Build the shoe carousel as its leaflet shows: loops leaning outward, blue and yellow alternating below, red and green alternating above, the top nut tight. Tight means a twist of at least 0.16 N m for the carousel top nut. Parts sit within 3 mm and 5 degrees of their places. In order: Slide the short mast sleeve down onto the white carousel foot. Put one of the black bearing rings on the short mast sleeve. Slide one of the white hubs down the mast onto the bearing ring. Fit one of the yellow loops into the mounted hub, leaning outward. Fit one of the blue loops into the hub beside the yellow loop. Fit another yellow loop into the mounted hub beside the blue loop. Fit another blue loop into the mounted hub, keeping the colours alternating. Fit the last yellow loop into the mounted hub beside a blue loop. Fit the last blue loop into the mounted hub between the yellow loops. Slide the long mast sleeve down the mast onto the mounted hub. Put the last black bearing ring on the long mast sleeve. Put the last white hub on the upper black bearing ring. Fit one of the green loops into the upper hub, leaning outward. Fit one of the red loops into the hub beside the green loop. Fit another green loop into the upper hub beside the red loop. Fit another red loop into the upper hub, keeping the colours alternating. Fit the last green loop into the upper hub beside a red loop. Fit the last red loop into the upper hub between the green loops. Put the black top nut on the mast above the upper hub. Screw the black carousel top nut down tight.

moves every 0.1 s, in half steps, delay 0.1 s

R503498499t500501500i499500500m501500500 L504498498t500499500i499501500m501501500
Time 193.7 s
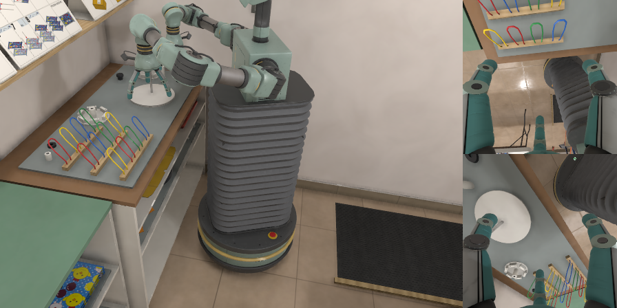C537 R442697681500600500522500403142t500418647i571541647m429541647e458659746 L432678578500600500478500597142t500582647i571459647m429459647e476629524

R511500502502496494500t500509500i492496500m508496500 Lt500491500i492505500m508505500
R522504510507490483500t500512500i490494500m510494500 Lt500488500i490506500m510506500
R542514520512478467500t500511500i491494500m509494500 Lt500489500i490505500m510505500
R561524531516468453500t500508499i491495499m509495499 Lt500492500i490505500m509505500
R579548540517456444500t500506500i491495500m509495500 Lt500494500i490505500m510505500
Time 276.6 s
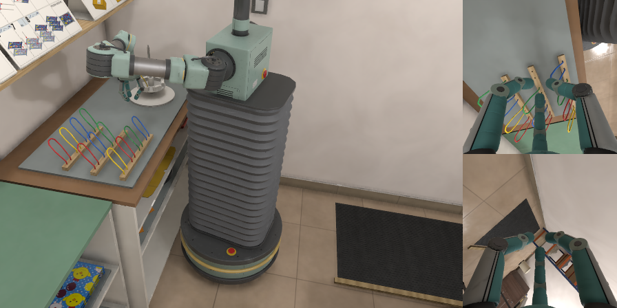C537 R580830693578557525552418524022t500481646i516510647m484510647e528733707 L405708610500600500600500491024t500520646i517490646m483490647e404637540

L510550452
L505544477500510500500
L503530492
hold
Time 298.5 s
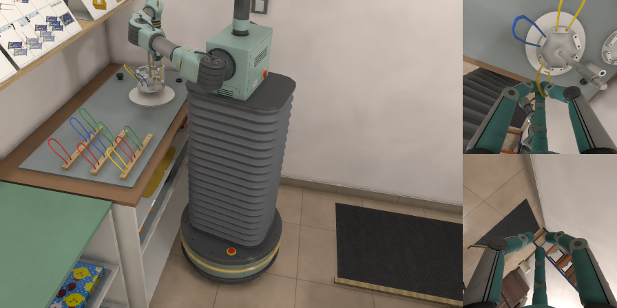C537 R580830693578557525552418524022t500481646i516510647m484510647e529733707 L420696692500600499433501574000t500508646i506497647m494497646e419639621

L500514500
hold
hold
hold
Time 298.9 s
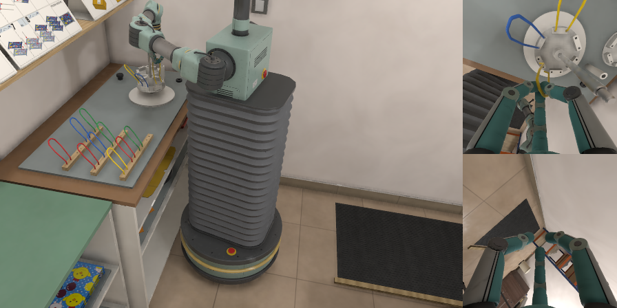C537 R580830693578557525552418524022t500481646i516510647m484510647e529733707 L420699692500600500433500574000t500508646i506497647m494497646e420641622

hold
hold
L501498496
L500498493
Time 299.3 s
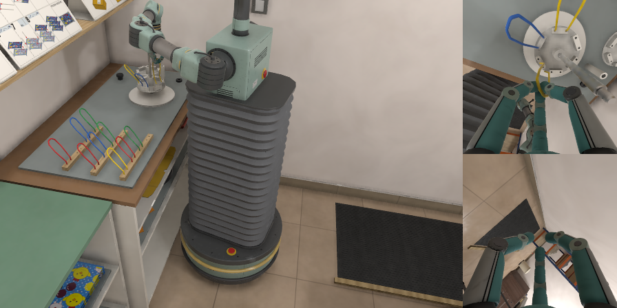C537 R580830693578557525552418524022t500481646i516510647m484510647e529733707 L420699692500600500433500574000t500508646i506497647m494497646e420641622

hold
hold
hold
hold
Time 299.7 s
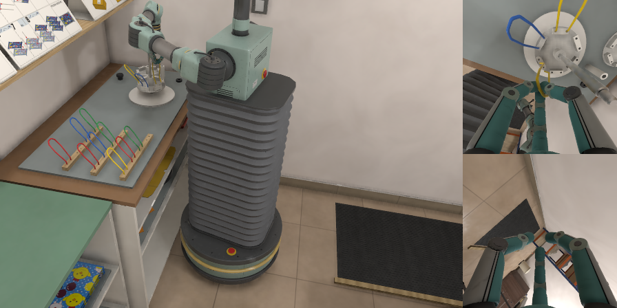C537 R580830693578557525552418524022t500481646i516510647m484510647e529733707 L419699692500600500433500574000t500508646i506497647m494497646e419642621

hold
hold
hold
hold
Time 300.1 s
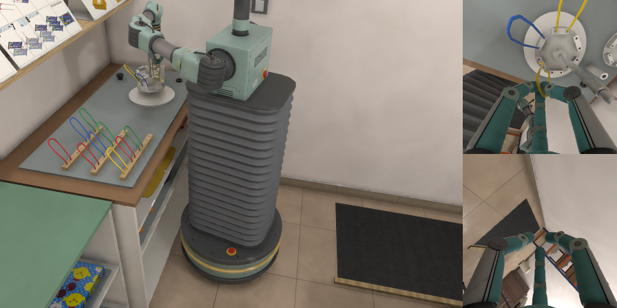C537 R580830693578557525552418524022t500481646i516510647m484510647e529733707 L420699692500600500433500574000t500508646i506497647m494497646e419642621

hold
L501500496
L499502494499500502500
L497506493
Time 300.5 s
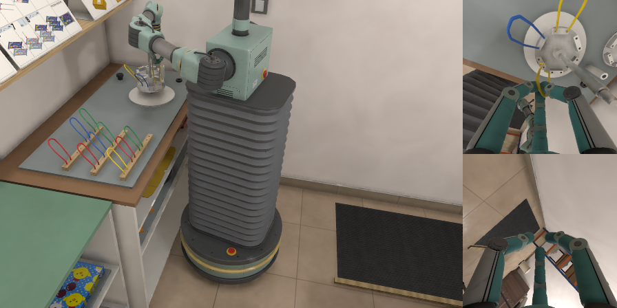C537 R580830693578557525552418524022t500481646i516510647m484510647e529733707 L419700692500600500433500574000t500508646i506497647m494497646e419642621

L497508493498498503500
L497508493498498503500
L498508496498498503500e504512505
L498508496e502516504
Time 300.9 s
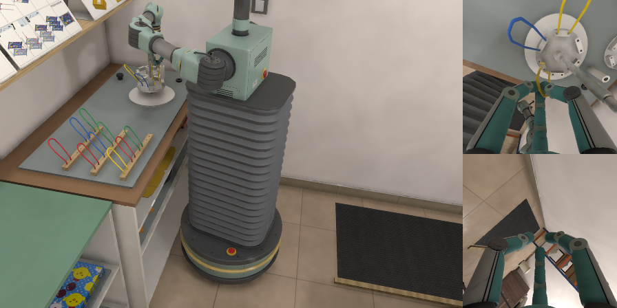C537 R580830693578557525552418524022t500481646i516510647m484510647e529733707 L419701691499600499432500574000t500508646i506497647m494497646e419642621

L499510497
L501508496
hold
hold
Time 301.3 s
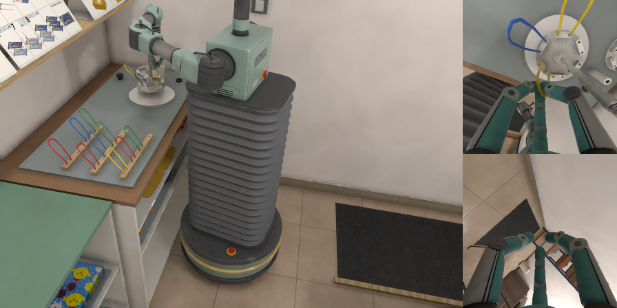C537 R580830693578557525552418524022t500481646i516510647m484510647e529733707 L418703691498600498432500573000t500508646i506497647m494497646e419644621

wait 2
L508500491
L517504485
L529508474
L537510465
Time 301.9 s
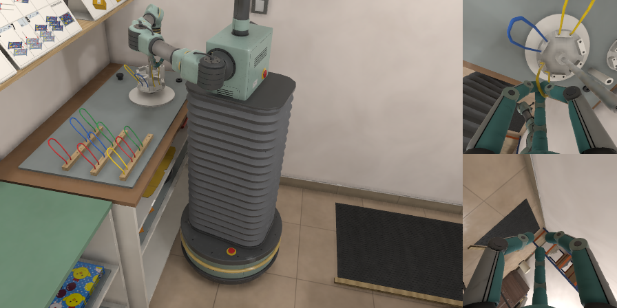C537 R580830693578557525552418524022t500481646i516510647m484510647e529733707 L419703690498600498432500573000t500508646i506497647m494497646e419645621

L542514458
L543518456
L537524462
L529526471
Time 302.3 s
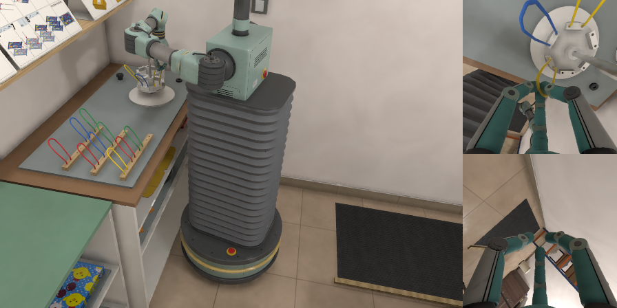C537 R580830693578557525552418524022t500481646i516510647m484510647e529733707 L425705685498600498432500573000t500508646i506497647m494497646e415646616

L519526482
L509524487500504500500
L489518481500520500500
L466510471500540500500
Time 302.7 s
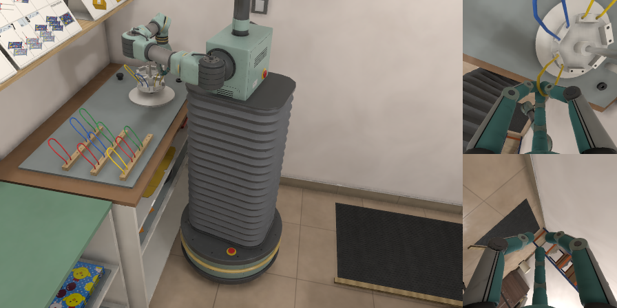C537 R580830693578557525552418524022t500481646i516510647m484510647e529733707 L428710682498600498432500574000t500508646i506497647m494497646e414650614

L438502459500568500500
L414498456500592500500
L398496462500608500500
L388496474500614500500t500495498
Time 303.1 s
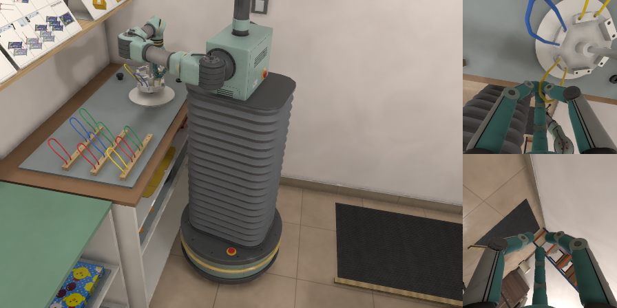C537 R580830693578557525552418524022t500481646i516510647m484510647e529733707 L421711677497600499456500590000t500508646i506498647m494497646e410648609

L384496491500618500500
L383498507500616500500
L394496519502610501500i492503496m507504496
L415496523502590501500
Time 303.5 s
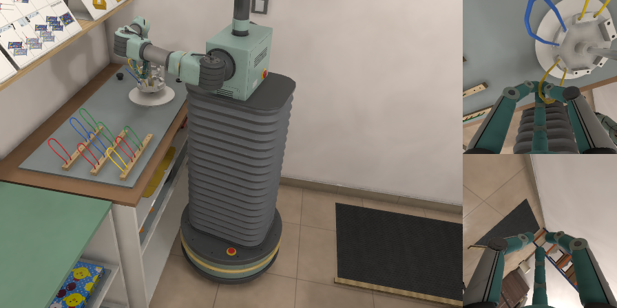C537 R580830693578557525552418524022t500481646i516510647m484510647e529733707 L401711676498600500522500598000t500507646i506498647m494497646e409644606

L466496509502540501500
L512496489501490503500e495506490
L532496480501470503500t500496498i493503497m506503497
L526496481502474501500i493503496
